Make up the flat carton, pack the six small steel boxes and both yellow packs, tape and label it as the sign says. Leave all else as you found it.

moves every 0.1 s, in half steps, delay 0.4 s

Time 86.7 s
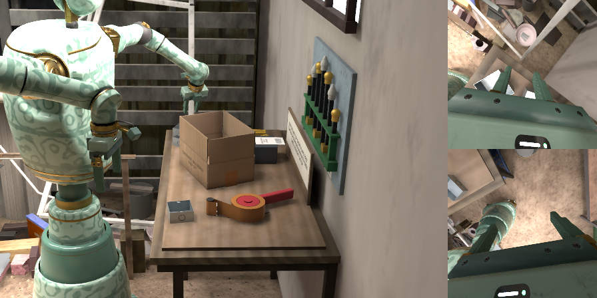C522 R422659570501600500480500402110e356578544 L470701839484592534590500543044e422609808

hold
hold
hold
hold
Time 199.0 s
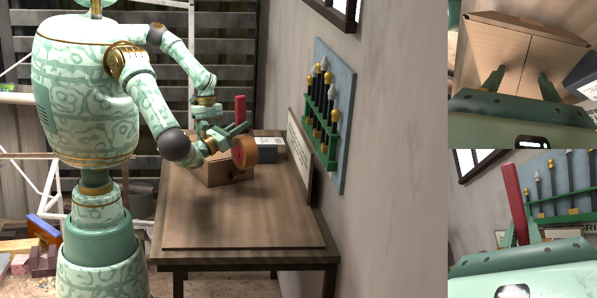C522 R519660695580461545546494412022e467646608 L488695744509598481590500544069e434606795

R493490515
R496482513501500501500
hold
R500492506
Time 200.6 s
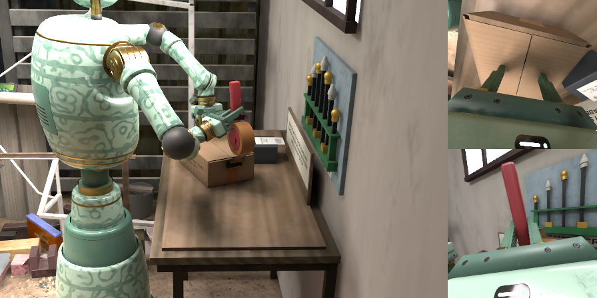C522 R515649702579462548546484412022e470645608 L488695744509598482590500544069e434607795

R480482542485500490500
R475498552483500491500
R474512556483500491500
R475520552483498491500 L499518501
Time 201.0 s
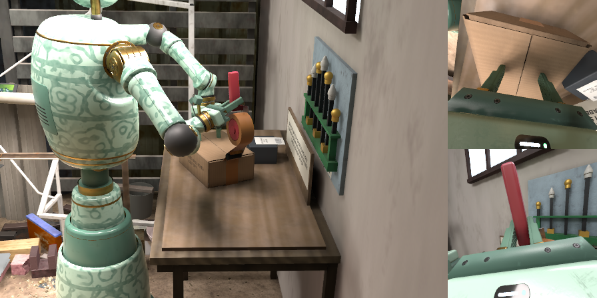C522 R513641706578462550545478413022e472643609 L488695744509598481590500544069e434607795

R478520544485498493500e504524530 L501498504500496500500
R484514535489500494500e505518526 L511478514500494500500
R487512527493500498500 L538472544
R486510522496498499500 L561480574
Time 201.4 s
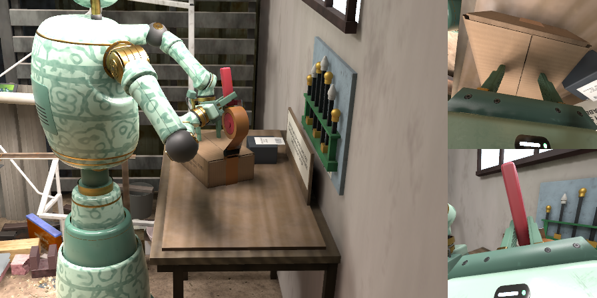C522 R507643717575463554543466417022e472652616 L488695744509598481590500544069e434607795

R488510522497498500500 L571492593
R490510521497500500500 L572500594
R488512520497500500500 L557512573
R488512520497498500500 L536524546
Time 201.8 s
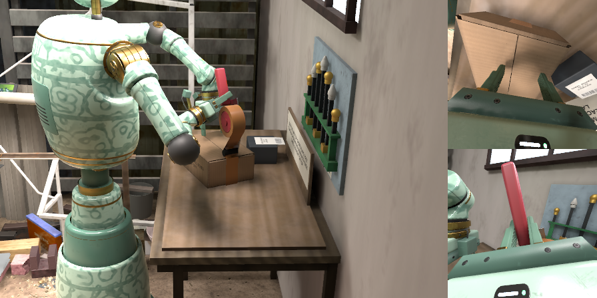C522 R504644723574464557541457420022e473655621 L496691753509598482589500546070e434607797

R488512520499498501500 L519534523
R487510521499500501500 L507536507
R487510521499500501500 L501524499
R490512521499500501500 L500524500501498499500
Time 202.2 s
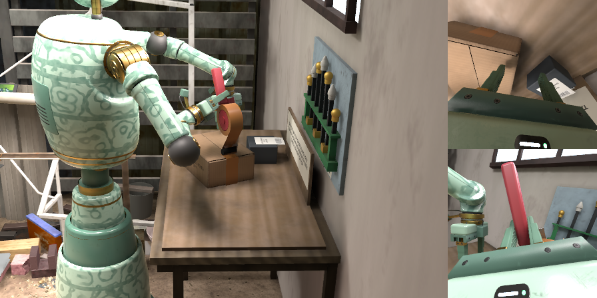C522 R502645728573465559540452422022e473657624 L507693769509598481589501546070e435617791

R491512522496500501500
R491512522496498501500
R491510522499498501500
R491510522499500501500e501512521
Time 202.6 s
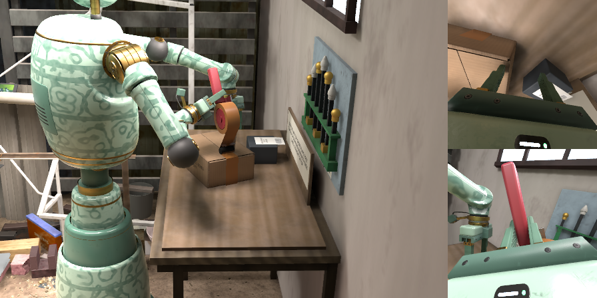C522 R499645732572466560539449424022e472660628 L508696770508598481589502546069e436619788

R487516529494500500500
R482524537489500497500
R478530544487498496500
R477532548487498496500
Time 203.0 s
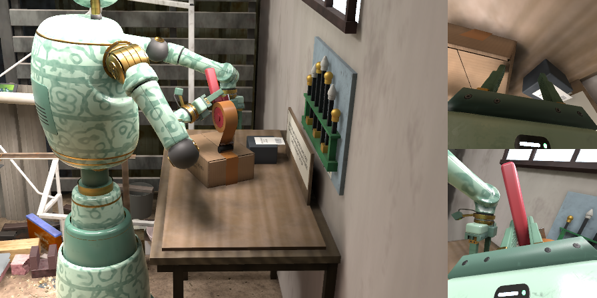C522 R497646737571467562538444426022e472662631 L508696770508598480588502547069e436620788

R478534549487500496500
R477534548489500497500
R477534548490498498500e491516545
R477534548489498500500e492514544
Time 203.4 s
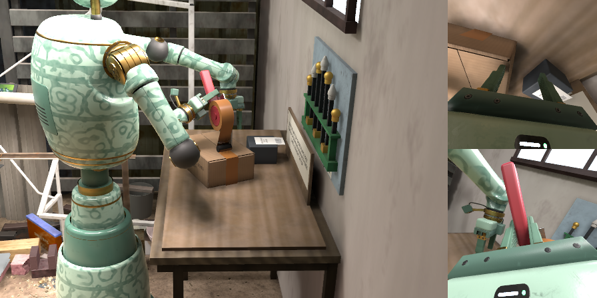C522 R492650745569470566533433434022e472665638 L508696770508598480588502547069e436620788

R477532548489500500500e488516545
R477532548489500497500
R477532548489500497500
R477530548489500497500
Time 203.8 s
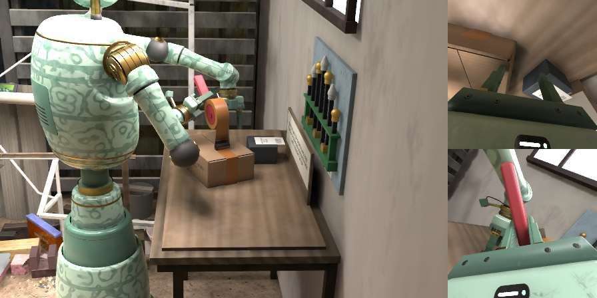C522 R487656756567475570527420446022e472669649 L508696770508598480588502547069e436620788

R474528548489498497500
R475526549490498498500
R475522549492500497500
R474520553493500498500e481506552
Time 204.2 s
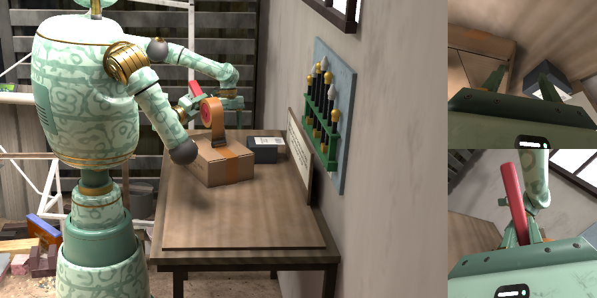C522 R481662767566481573521412458022e469671659 L508696770508598480588503547069e436620788

R472516555494500500500e479504556
R471512556497500500500e474502556
R471510556500500500500e471500556
R471508559500500500500e469498558
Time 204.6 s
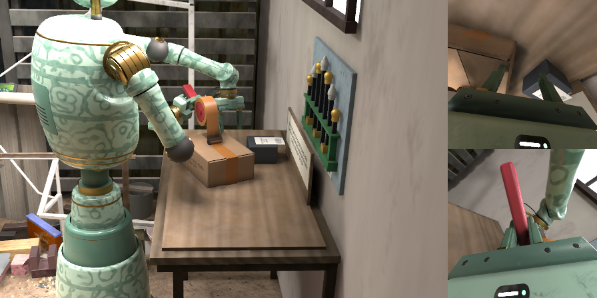C522 R475667778565485575517407467022e466673669 L508696770508598480588503547069e436620788

R471508559e468498556
R471508556500500503500e468496553
R474508548500498503500
R480504539
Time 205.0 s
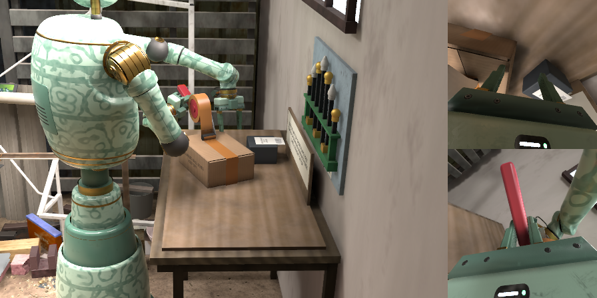C522 R469669790565487575514405471022e460673682 L508696770508598480588502547069e436620788

R485496531
R488490528
R488492525
R488498525
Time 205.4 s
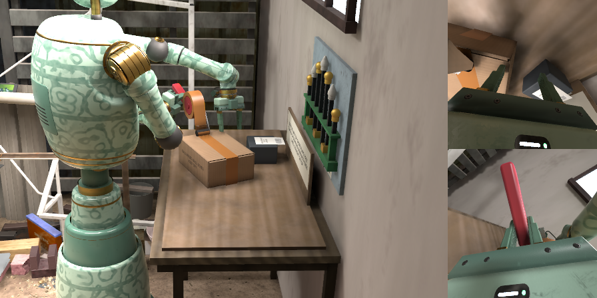C522 R463670801564488576514405473022e454671692 L508696770508598480588503547069e436620788

R491510520 L501522499
R497520511
R500522503
R503520497
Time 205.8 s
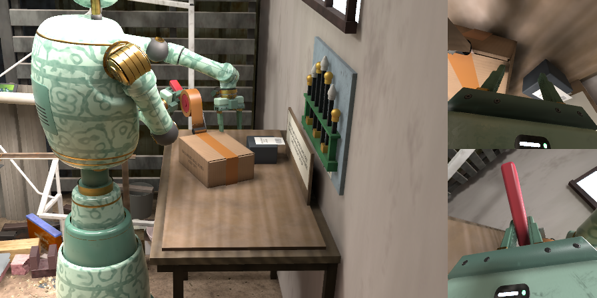C522 R460669806564487575516406470022e450670698 L508696770508598480588503547069e436620788

R506512492496500499500
R509506489
R507504490
R506506494
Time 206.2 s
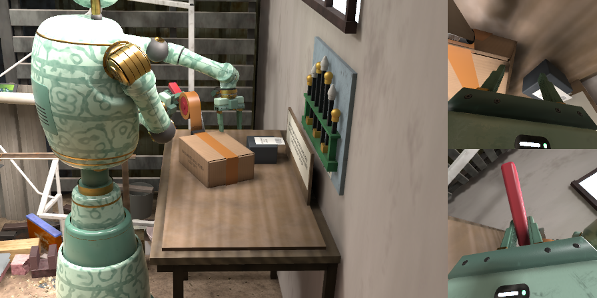C522 R460674808564487575516406471022e449670699 L508696770508598480588503547070e436620788

R504506496496502496500
hold
hold
hold
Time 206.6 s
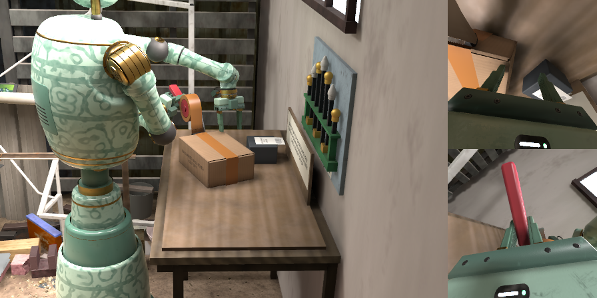C522 R460675806564487576516406470022e450671697 L508696770508598480588503547070e436620788

Re515492504
R504500499e532480513
Re541474522
Re542470523
R504504499496500499500e535472522
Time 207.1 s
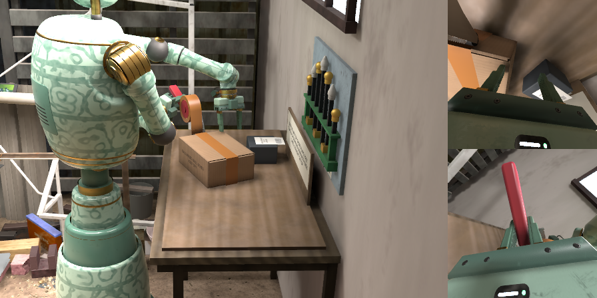C522 R460675806564487575516406470022e450670698 L508696770508598480588503547070e436620788

R504516499
R504528499
R504536499
R504538499
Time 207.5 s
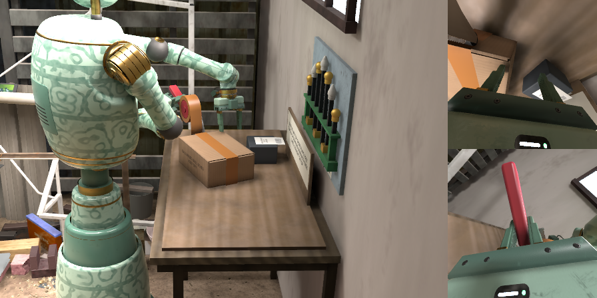C522 R460675806565487575515406470022e456666701 L508696770508598480588503547070e436620788

R503536500
R501532501
R497520508
R493506515 L501514501
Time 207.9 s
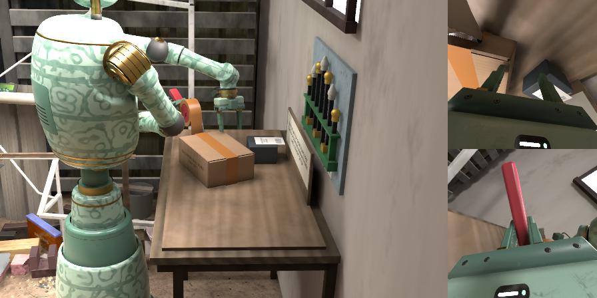C522 R461681805564487575516406470022e455665703 L508696770508598480588503547070e436620788

R494494511500500500500 L504486510e494478520
R497484506506500503500 L502450525500502494500e488454542
R500480500508500503500 L489408549496500493500
R499478499507500502500 L472388569490500493500
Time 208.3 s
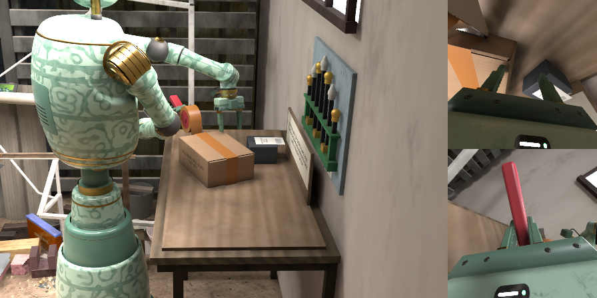C522 R460687807565487575515405471022e452665705 L508696770507598480588503547069e436620788

R499480499506500503500 L462386584486500491500
R499480499506500503500 L456392587486502491500e431444592
R500480497507500502500 L453394590485502493500e428450578
R503472494510500504500 L453398584486500494500e433460563
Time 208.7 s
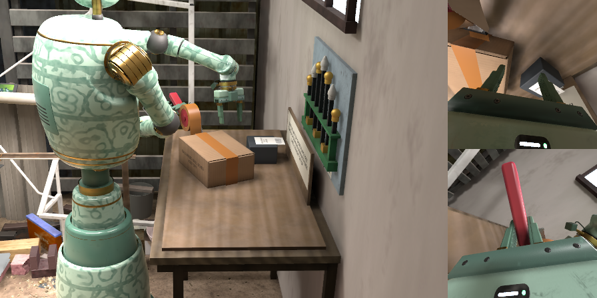C522 R460684808565485575518407466022e452665705 L507682778511597479588501547070e430607803

R506454486517500509500 L464418566489500494500e454472542
R512436478525500512500 L475444546492502497500e470488524
R517420469532500516500 L487474521e483500511
R520410461537500518500 L496492504
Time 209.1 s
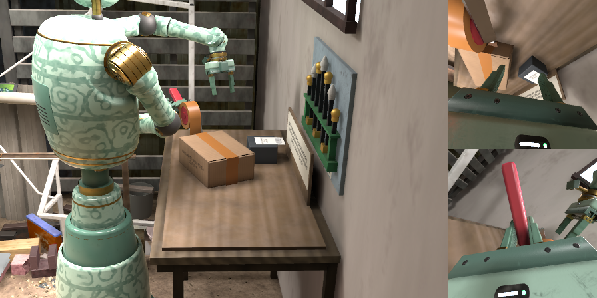C522 R460679807565483574520410461022e453665705 L498660798517593468588500547070e416597820

R520406458537500518500e526502478
R522406459535502516500e523500483
R520406461531502515500e521500485
R520408461527500513500e521498485 L500500500
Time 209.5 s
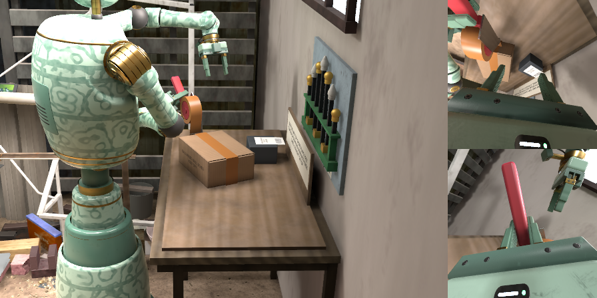C522 R463665802568476569530423444022e458666699 L494650806519591464589500546070e411595824

R519408459522500509500e521496488
R519416459520500506500e520494489
R516434468514500506500e514494495
R510452479510500504500e510494499
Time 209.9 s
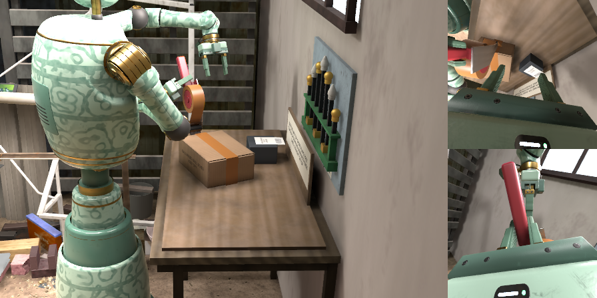C522 R467648794572469563538442428022e462666696 L494650806518591464589501546070e411595824

R504476490e504498501
Re501498501
hold
hold
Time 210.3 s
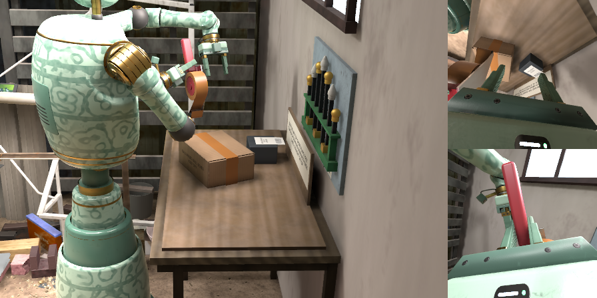C522 R471629786574466558542457420022e466665694 L494650806518591464589501546070e412595824

hold
hold
R497498500
R496496499
hold
